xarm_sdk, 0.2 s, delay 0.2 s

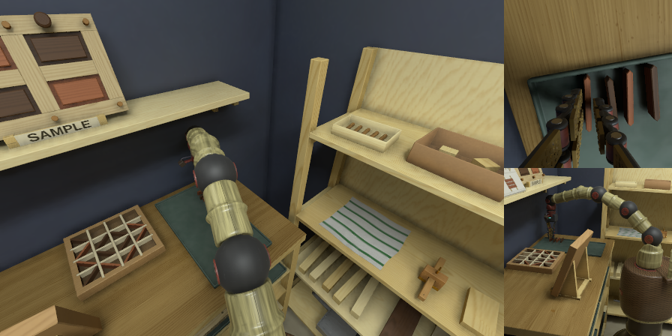R 628 -528 45, -1 0 -100, -88 48 1, 13. Base. Camera 21 107 774, 38 -71 -59, -88 -48 0
arm.set_servo_cartesian([627.8, -528.2, 45.1, 179.6, 0.0, -118.4])
arm.set_gripper_position(85)
base.move(0.0, 0.0, 0.0)

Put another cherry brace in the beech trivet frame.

arm.set_servo_cartesian([628.7, -528.8, 38.6, 179.5, 0.0, -118.3])
base.move(0.1, 0.0, 0.0)
